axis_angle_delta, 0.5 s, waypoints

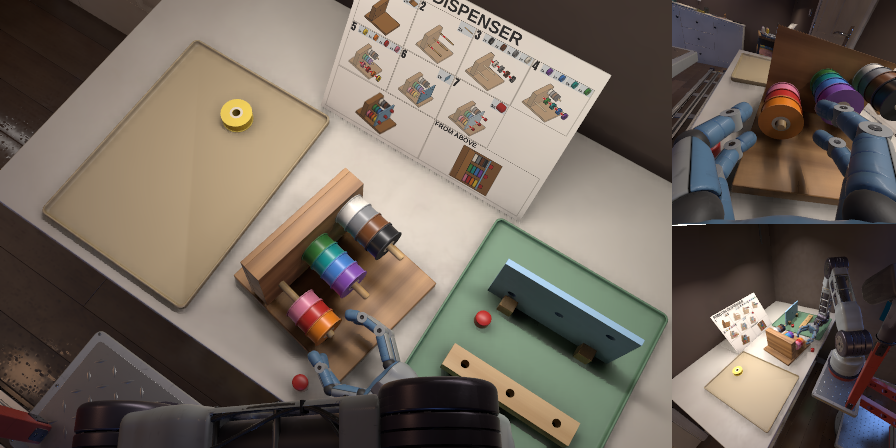R 600 -110 74, 21 96 -16, 95 -16 29, 65, tips 18 -41 147, 18 41 147, -18 41 146, -18 -41 147. Base. Camera 414 -245 1124, 30 22 -93, 57 -82 -1

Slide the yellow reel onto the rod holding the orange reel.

position: 2.3 1.2 10.1; rotation: -0.91 -0.20 0.37 18.0; gripper: 6.6; thumb: 0.0 0.0 0.0; index: 0.0 0.1 0.0; middle: 0.0 0.0 0.0; ring: 0.0 -0.1 0.0
base: 0.0 0.0 0.0
